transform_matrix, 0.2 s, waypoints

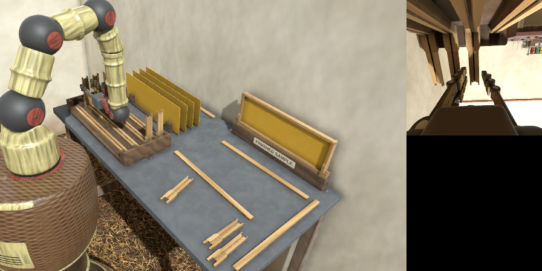R 589 92 140, 60 80 0, -80 60 0, 40. Base. Camera -699 -638 895, 81 11 -58, 19 -98 8
matrix: 0.003 -0.797 0.604 0.589 0.002 0.604 0.797 0.092 -1.000 -0.002 0.003 0.140; gripper: 0.040
base: 0.000 0.000 0.000

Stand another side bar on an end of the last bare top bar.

matrix: 0.003 -0.799 0.602 0.569 -0.001 0.602 0.799 0.066 -1.000 -0.003 0.001 0.174
